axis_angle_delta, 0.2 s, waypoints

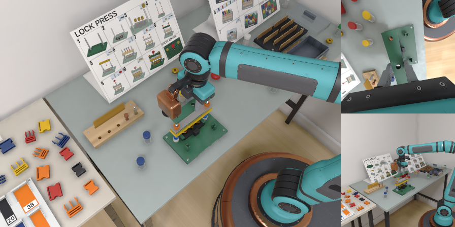R 493 30 180, 0 0 -100, -94 35 0, 32. Camera 304 525 949, 26 -47 -84, -88 -48 0

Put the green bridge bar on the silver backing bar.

position: 0.1 -0.5 -0.4; rotation: -1.00 0.01 -0.06 0.3; gripper: 0.0
